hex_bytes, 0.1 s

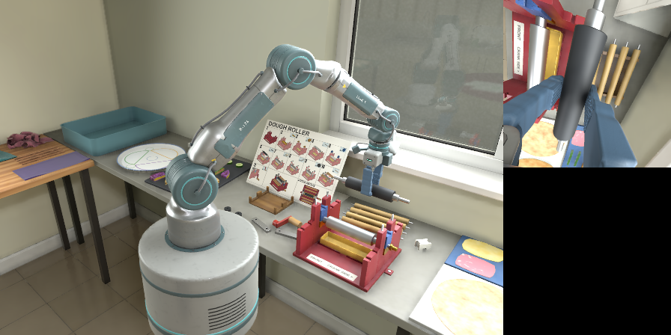R 411 640 1176, 0 100 -1, 66 0 75, 38. Base. Camera 838, 0 43 90, 100 0 0

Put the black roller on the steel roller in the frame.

8077657C7800800800B6C800800800
